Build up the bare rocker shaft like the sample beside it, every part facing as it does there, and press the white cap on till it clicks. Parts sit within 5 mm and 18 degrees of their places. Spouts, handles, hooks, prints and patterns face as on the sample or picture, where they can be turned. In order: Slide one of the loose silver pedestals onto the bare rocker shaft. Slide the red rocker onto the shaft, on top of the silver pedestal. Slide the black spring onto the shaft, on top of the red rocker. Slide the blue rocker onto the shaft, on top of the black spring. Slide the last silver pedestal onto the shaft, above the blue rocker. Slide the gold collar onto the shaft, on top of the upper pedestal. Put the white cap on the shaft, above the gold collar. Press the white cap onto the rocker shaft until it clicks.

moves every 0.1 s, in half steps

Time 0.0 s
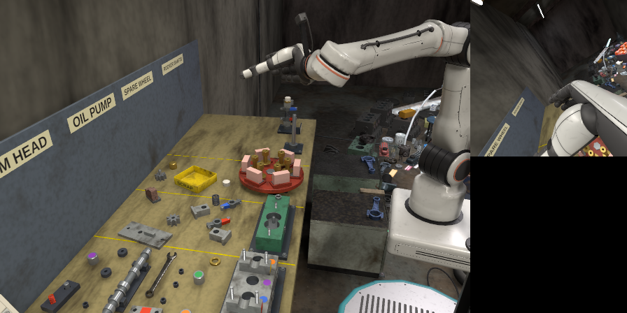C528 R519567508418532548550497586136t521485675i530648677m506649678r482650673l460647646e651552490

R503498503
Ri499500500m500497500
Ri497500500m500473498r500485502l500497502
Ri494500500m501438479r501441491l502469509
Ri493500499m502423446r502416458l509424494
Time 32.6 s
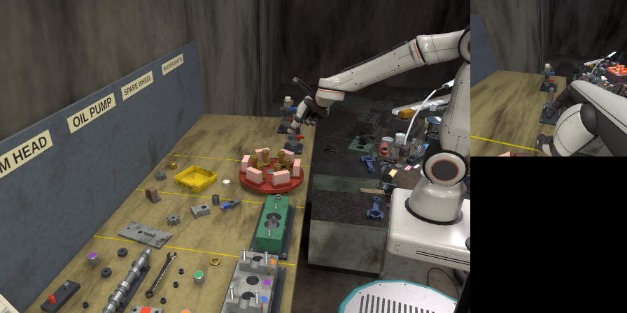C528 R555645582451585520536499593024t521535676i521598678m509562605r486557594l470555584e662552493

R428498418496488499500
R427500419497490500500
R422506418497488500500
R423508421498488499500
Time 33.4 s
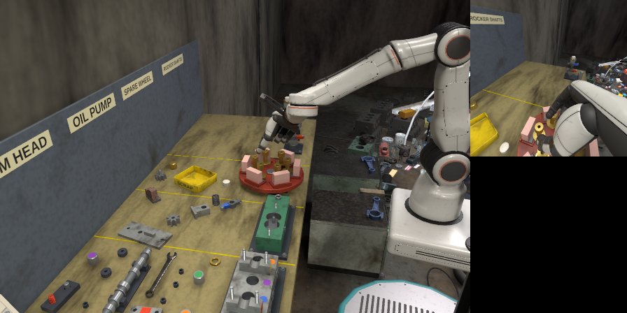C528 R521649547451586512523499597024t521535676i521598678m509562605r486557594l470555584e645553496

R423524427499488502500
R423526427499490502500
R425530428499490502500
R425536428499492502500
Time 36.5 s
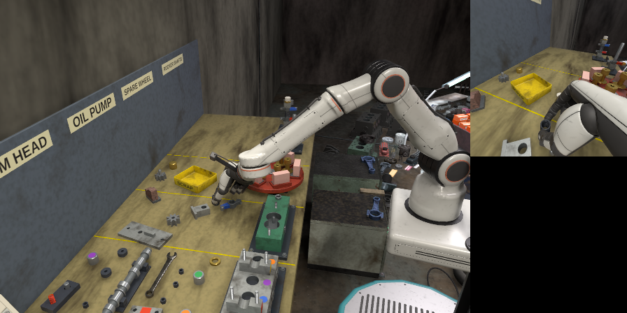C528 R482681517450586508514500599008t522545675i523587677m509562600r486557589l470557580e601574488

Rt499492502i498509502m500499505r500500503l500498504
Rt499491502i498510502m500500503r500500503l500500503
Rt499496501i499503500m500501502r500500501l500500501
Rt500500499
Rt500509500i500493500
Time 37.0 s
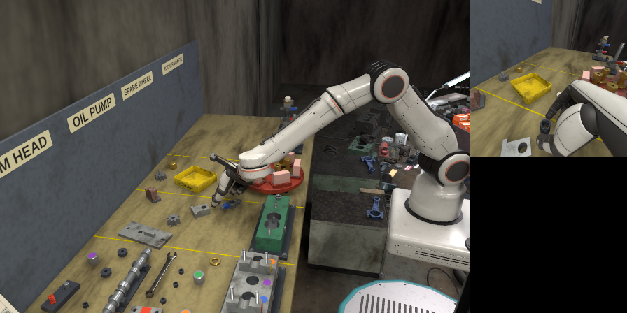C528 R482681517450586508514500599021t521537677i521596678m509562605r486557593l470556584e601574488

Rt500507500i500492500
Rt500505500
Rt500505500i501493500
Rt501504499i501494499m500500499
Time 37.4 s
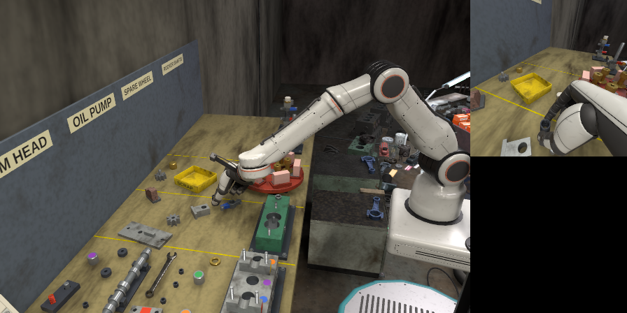C528 R482681517450586508514500599011t521544677i522589679m509562606r486557593l470555584e601574488

Rt501511497i502488496m500500496r500500497l501501497
Rt502518494i503483493m500499495r500500496l501501496
Rm500500495r500500496
Rt502518494i503483494m500500495r500500496l501501496
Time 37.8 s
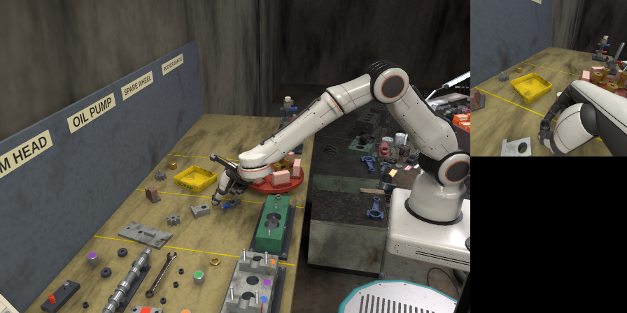C528 R482681517450586508514500599008t521545676i522587678m509562601r486557590l470556581e601574488

Rm500500496r500500496
Rm500500496r500501496l500501497
Rm500500496r499501496l500501497
hold
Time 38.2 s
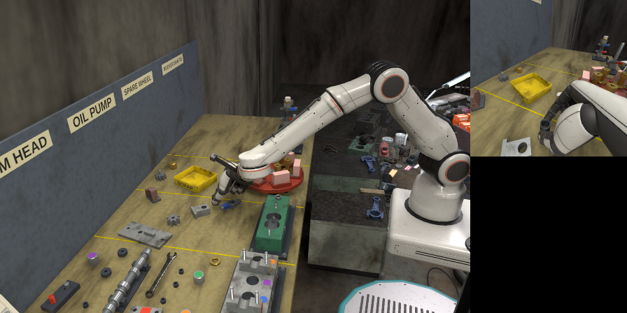C528 R482681517450586508514500599008t522545676i523587678m509562596r486558585l470558577e601574488

R503492503m500500496r499501496l500501497
R503482503m500500496l500501497
R504464501
R506446502m500501497r500502498l500501498
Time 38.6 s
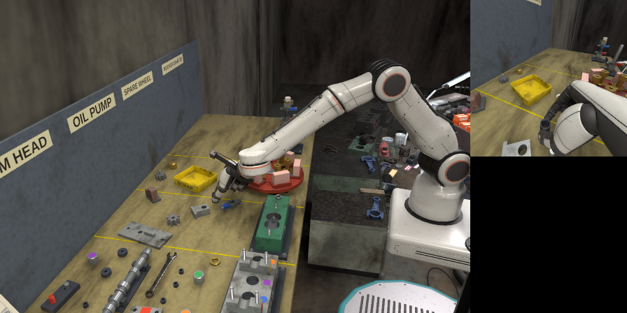C528 R482678517450586508514500599008t522546676i523587678m510562591r486559581l469559573e603573488

R514432512500502500500
R526426528500504500500
R540426542500506500500
R553432555500506500500
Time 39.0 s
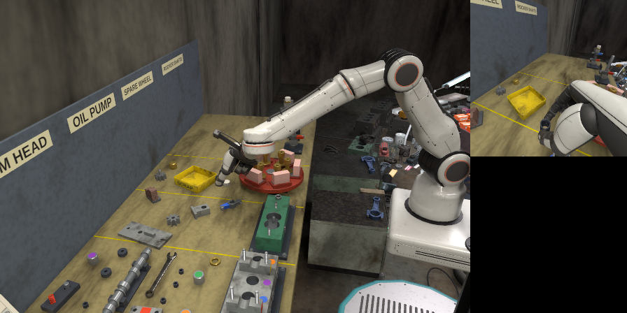C528 R487663522450586509517500599008t522546676i523587678m510563589r486560580l469560572e612566490

R562444563500506500500
R566454567500508500500
R570460572500508500500
R570466572501506498500
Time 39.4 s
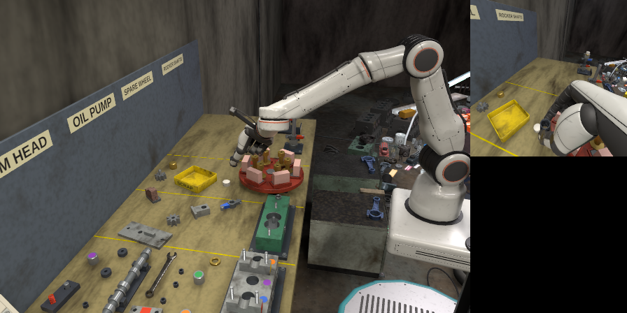C528 R501652536450586511522500598008t522546676i523587678m510563589r486560580l469560572e625559495

R571470574501508498500
R573472572501508498500
R574474573501508498500
R574476573500508500500
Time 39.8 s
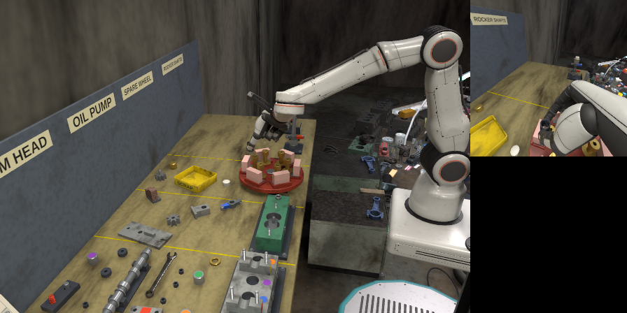C528 R516646552451586513526500596008t522546676i523587678m510563589r486560580l469560572e638554497

R571478574500508500500
R573480575501508498500
R573482572501508498500
R574482573501508498500
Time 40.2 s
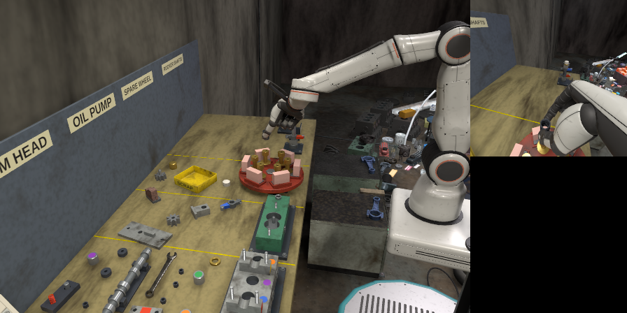C528 R532642568452586515531500595008t522546676i523587678m510563589r486560580l469560572e649552497

R573482575501508498500t503518495i502483495r500501499
R573484575501508498500
R573486575501508498500
R573486572501508498500
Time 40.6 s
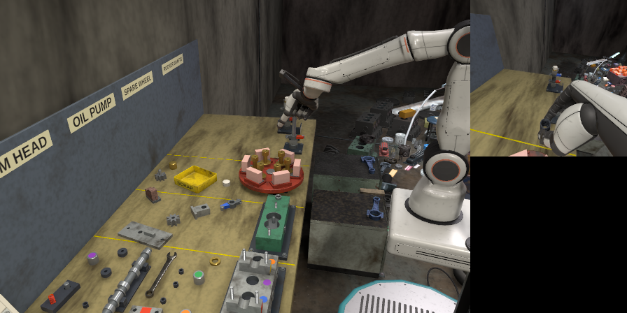C528 R548639585453587517535501594008t522546676i522587678m510563589r486561579l469560572e657552496

R573486572501508498500
R573486575
R567486570503504500500
R560488562503504500500
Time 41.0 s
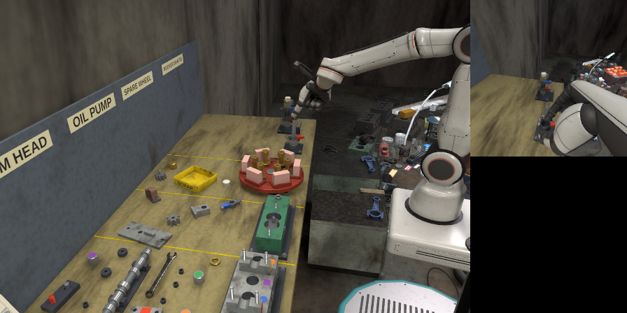C528 R563636601454587519538501592008t522546676i522587678m510563589r486561579l469560572e661552493

R546490545
R528492529
R514496514
R506498505
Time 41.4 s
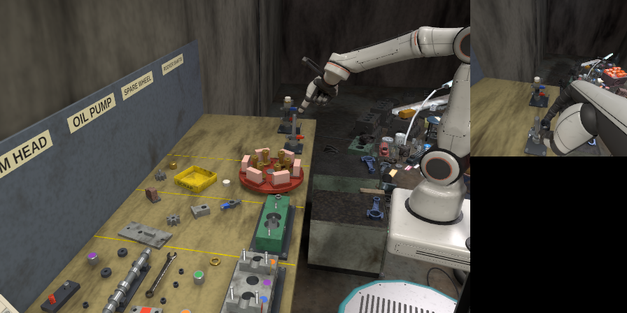C528 R570635608454586519539500592008t522546676i522587678m510563589r486561579l469560572e661552493

hold
hold
hold
hold
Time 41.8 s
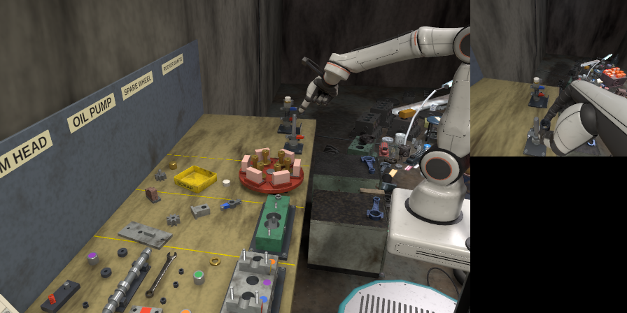C528 R570635608454587520540500592008t522546676i522587678m510563589r486561579l469560572e661552493

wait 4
R500500497
R500502497
hold
Rt502516495i503481494
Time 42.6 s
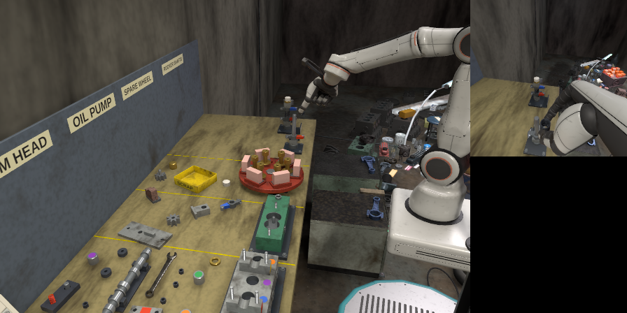C528 R570635608454587520540500592008t522546676i522587678m510563589r486561579l469560572e661552493

hold
R500498503
R496498507
R491500516
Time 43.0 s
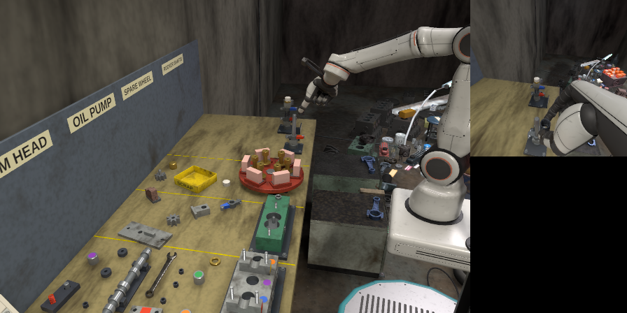C528 R570635609454587520540500592008t522546676i523587678m510563589r486561579l469560572e660552493

R485504530498500499500
R480506538
R480504538
R486504532500502500500
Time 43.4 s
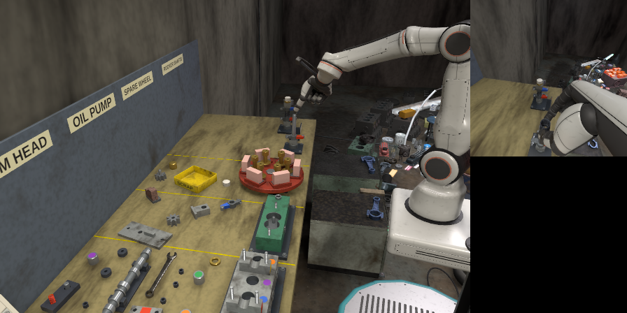C528 R566637616455587519539500592008t522546676i523587678m510563589r486561579l469560572e654552500

R492506522
R497508510501500498500
R500510500
R500512497
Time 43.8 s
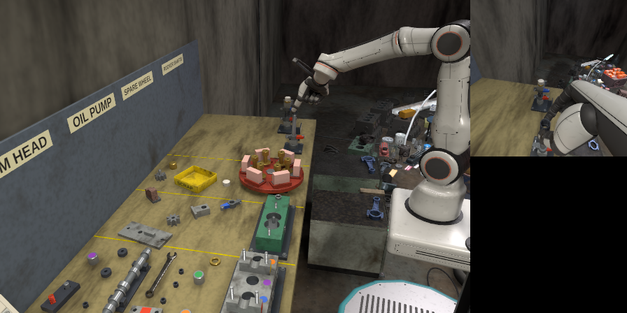C528 R565638619456588519540500592008t522546676i523587678m510563589r486561579l469560572e652553503

R501514498
R501520498
R501536498
R500552500
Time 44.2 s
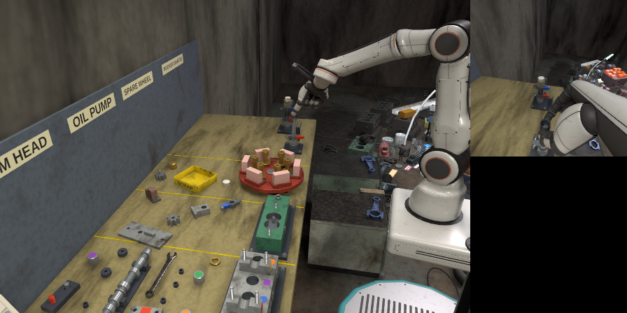C528 R565644619456588519540500592008t522546676i523587678m510563589r486561579l469560572e650553504

R500564500
R501564498
R501558498
R501546498
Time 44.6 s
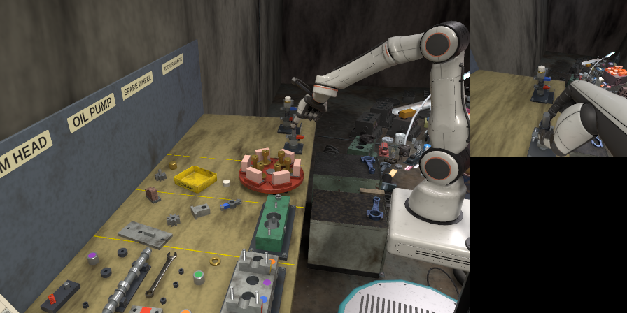C528 R564657619456588519540500592008t522546676i523587678m510563589r486561579l469560572e646554508

R503532500
R501516498
hold
R501500498
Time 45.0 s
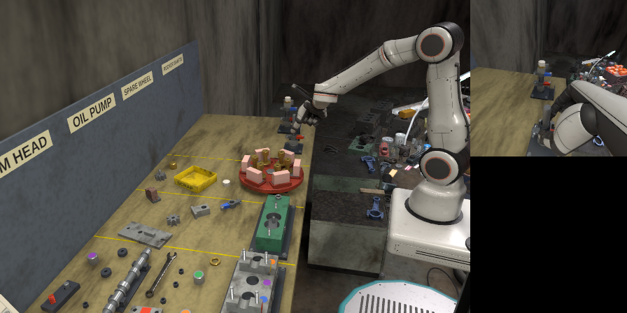C528 R565663619456587519540500592008t522546676i523587678m510563589r486561579l469560572e645555510

hold
hold
R501502498t501513497i502486496
R501504498t500504499i500495499
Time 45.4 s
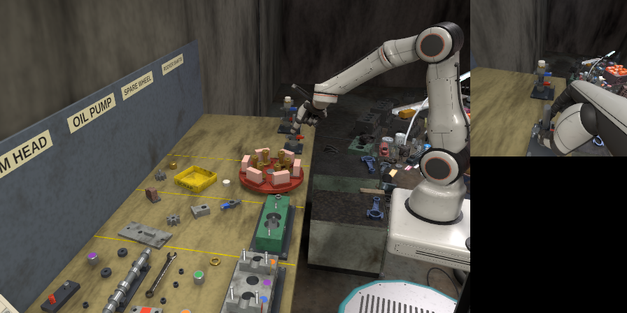C528 R565663619456588519540500592009t522545676i523587678m510563589r486561579l469560572e645555510

Rt500499500i500501500
Rt500499500i500501500
Rt500498500i500502500
Ri500502500
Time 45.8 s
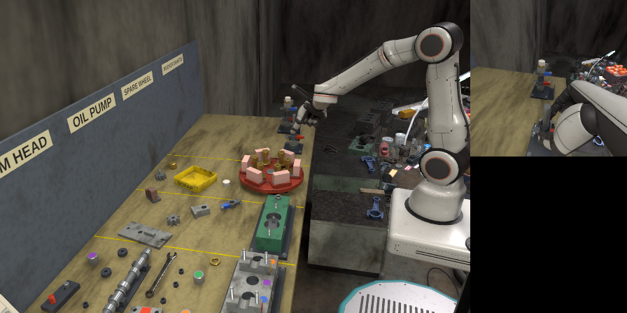C528 R565663619456587519540500592012t522543676i522590678m510563589r486561579l469560572e644555510

R502496501
R503486500t500493500i499507500m500498504r500498503l501498503
R501470498t500487500i499512500m500499506r500499505l500498505
R497448495t500482500i499517499m500497508r500496507l501497508
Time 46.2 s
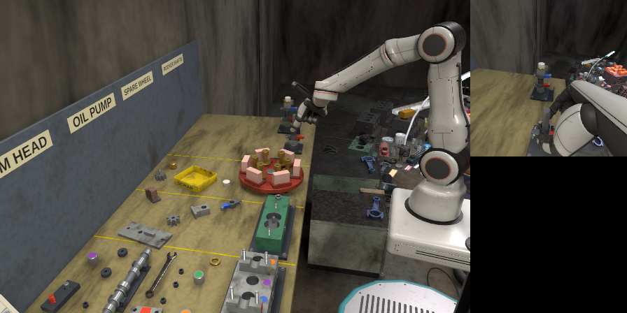C528 R565659619456587519540500592025t522534676i521599678m510562594r486559583l469558576e646554509

R492430488500502500500t500481500i500518499m499500509r500498508l500499504
R484418476500506500500t500482500i500518500m499500509r500500506l500500502
R473414461500510503500t500483500i500517500m499501507r500501505l500500502
R461422444500512503500t500489500r500500503
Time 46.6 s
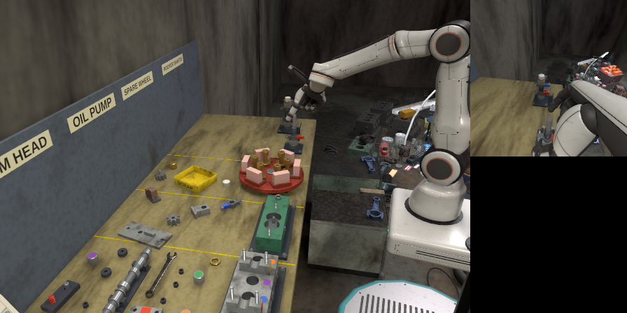C528 R560641613456587523545500589059t522511676i521622678m508561604r486558591l469557580e650553503

R453440429500512500500i500505500r500500503l501500502
R445456416500514500500r500499502l501500502
R443474412500514503500l501500502
R440486410500514503500
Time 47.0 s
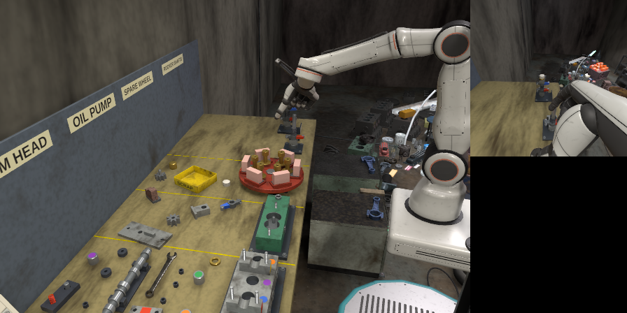C528 R550633598457586528554499584064t521508676i521625678m508562605r486557594l470557582e650553500

R441494408499514502500l500499502
R441502408499512502500
R443510410499512502500
R444514408500514503500
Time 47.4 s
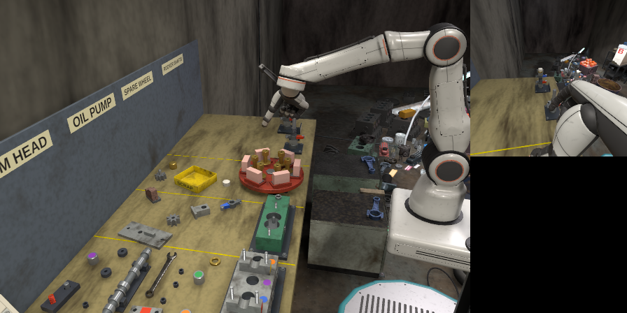C528 R536633575460585534564499577064t521508676i521624678m508562605r486557594l469556584e642554500

R443518410500514503500
R443522410499512502500l501500500
R445524411499512502500
R446528409500514503500
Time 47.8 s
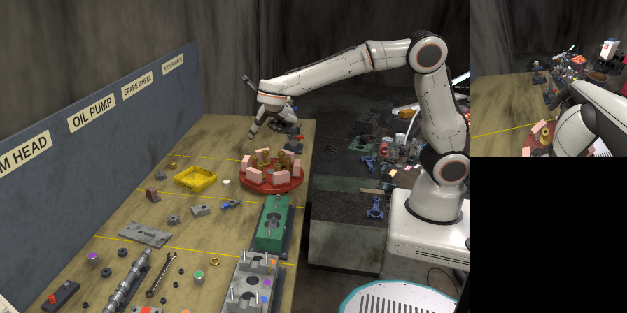C528 R525637558463585538571499571064t521508676i521624678m508562605r486557594l470556584e628558497

R446532409500514503500
R445536411500512503500
R446536412500512503500
R449540412500514503500
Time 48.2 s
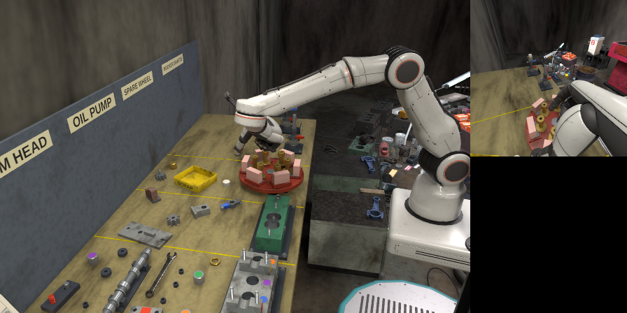C528 R512645537467584543579500561064t521508676i521624678m508562605r486557594l470556584e612566492

R451542416502514501500
R452548417502512501500
R454554419500512503500
R458558423500512503500
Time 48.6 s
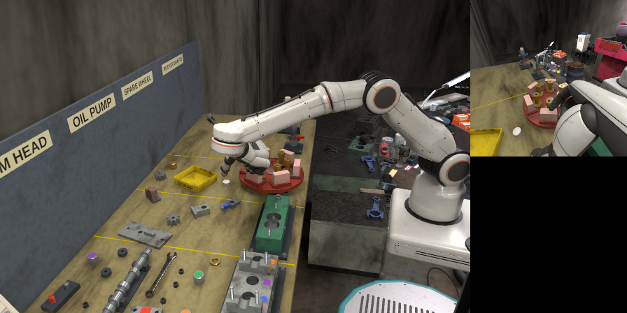C528 R502656519471583548585499552064t521508676i521624678m508562605r486557594l470556584e596580484

R462564428500512503500
R470562440500510503500
R478558455500508503500
R486542470502504501500
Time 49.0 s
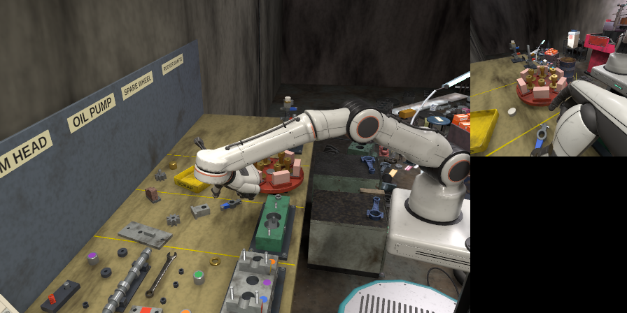C528 R496668507475583550589500545064t521508676i521624678m508562605r486557594l470556584e584597478

R491526482502502501500
R496510492
R501502498499500502500
hold
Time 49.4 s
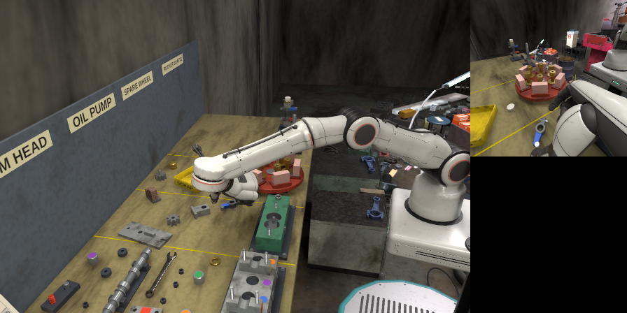C528 R495671505475582551590500544064t521508676i521624678m508562605r486557594l470556584e582602476

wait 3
R503498503
hold
R503496503
R503496503
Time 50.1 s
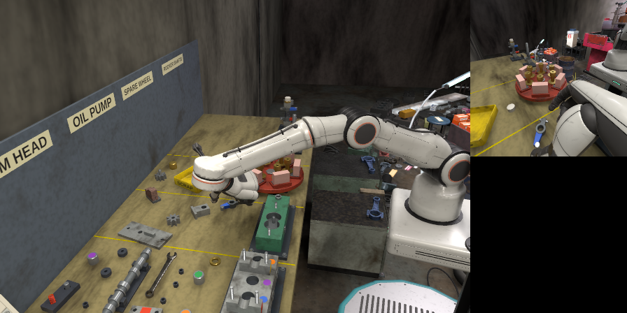C528 R495671505475582551590500544064t521508676i521624678m508562605r486557594l470556584e582601476

R503498503
hold
R502502504t500502500i500499500
R502508510t500507500i500494500m500500499r500500499l500500499
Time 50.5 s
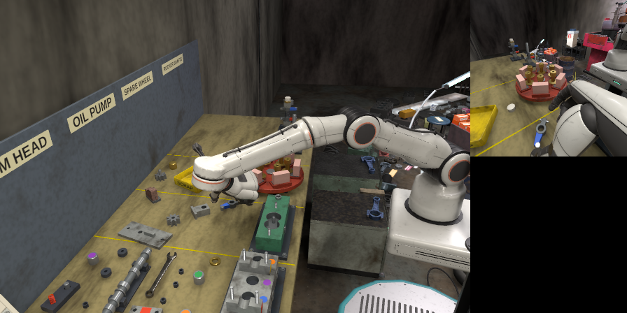C528 R494672506475582551590500544063t522509676i521624678m508562605r486557594l470556584e582601477

R501518517t500503500i500498500m500500501r499500500l500500501
R502530523t500506500i500495500m501500500l500499500
R501538524t500499500i500501500m500500501r500500501l500500501
R500540518
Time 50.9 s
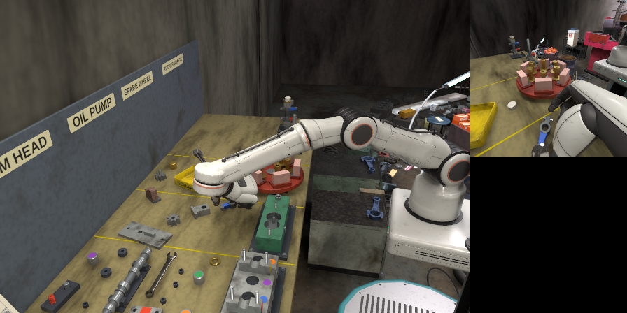C528 R494679510475582551590500544056t522513676i521620678m509562605r486557594l470555585e581603478

R502534510i500501500
R505524504
R503512503
hold
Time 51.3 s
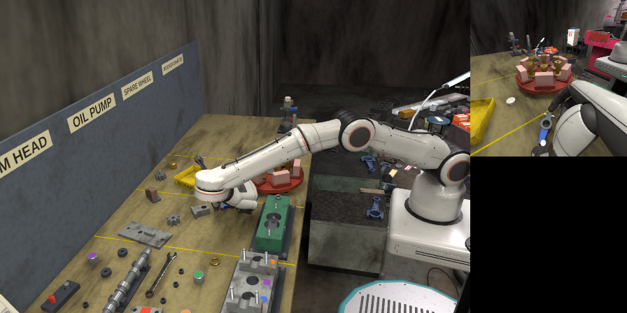C528 R494684511475582551590500544058t522512676i521621678m508562606r486557594l470556585e580604479

hold
Rt500504500i500497500
Rt500506500i500495500
hold
Rt499505500i500495500
Rt499505500i500495500
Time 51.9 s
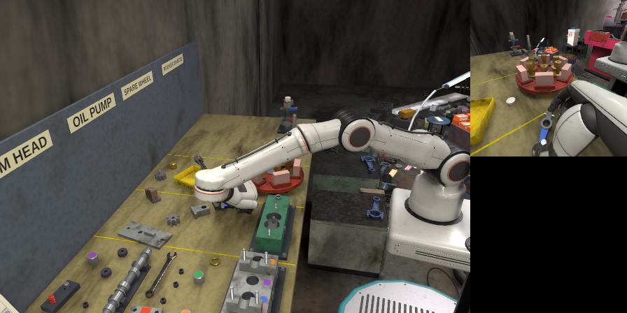C528 R494684511475582551590500544051t522517676i522617678m508562606r486557594l470556585e580604479

Rt499500500i500499500
R503500500t500508500i500492500m500500498r500500498l500500498
Rt500516499i501484499m501499495r500500496l501500496
Rt501523497i502477497r500500496l501501496
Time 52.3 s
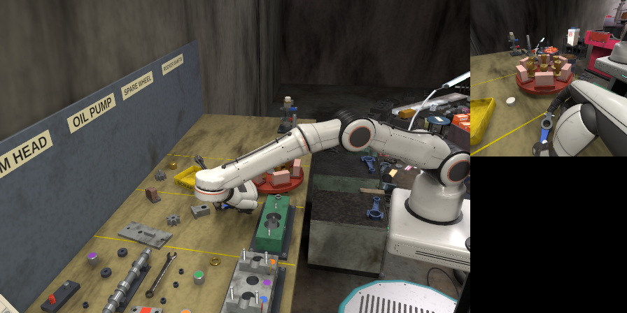C528 R494684511475582551590500544047t522519677i522614678m509561602r486557591l470556582e580604479

Rm500500495r500500496l501501496
Rt501524497i502476497m500500495r500500496l501501496
Rr500500496
Rm500500496r500501496l500501497
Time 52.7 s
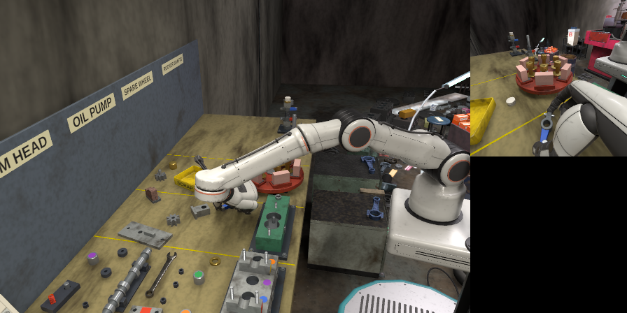C528 R494684511475582551590500544046t522520677i522614678m509561597r486557586l470557578e580604479

R502498501m500500496r500501496l500501497
R502488501
R503474503500498500500t500523497i501477497m500501496r499501496l500501497
R505452504500496500500
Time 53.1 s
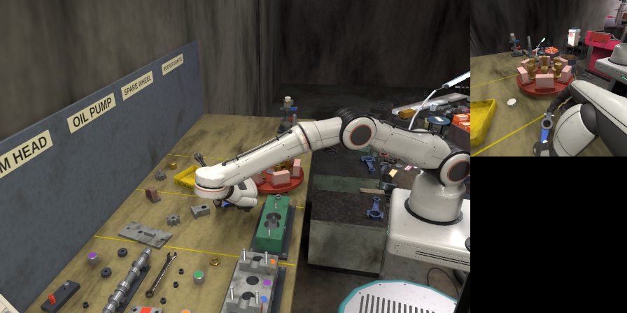C528 R494680511474582551589500545047t521520677i522614678m509562592r486558582l470558574e581603479

R505434507500494500500t501522497i501478497m500501497r499501497l500501498
R507422516500486500500t502521497m500502498r500502498
R511418530500478500500i502479497
R515414541500470500500t502520497r500502499l500500499
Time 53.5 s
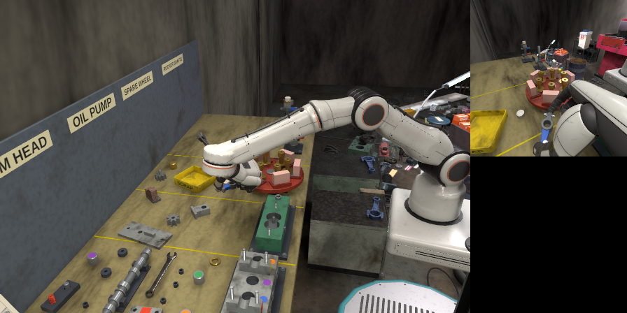C528 R495664515468583546582500557048t521520677i521614678m509564589r486560580l469559573e588590481

R515418547500466500500r499502499
R517420554500464500500i502480498
R518424560500464500500
R516428561502464501500
